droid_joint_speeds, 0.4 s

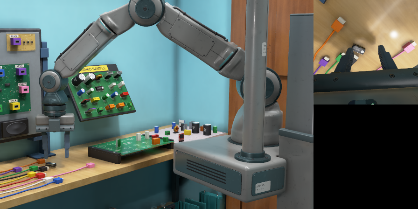R joints -54 50 -6 83 6 48 73, 442 456 29, 0 -1 -100, -45 -89 1, 50. Torso joints 510. Base. Camera -937 1014 407, 82 -55 -15, -56 -83 0

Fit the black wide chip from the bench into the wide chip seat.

[-0.12, 0.07, -0.17, -0.12, 0.18, 0.08, 0.63, 0.54, 0.000, 0.000, 0.000, 0.000]
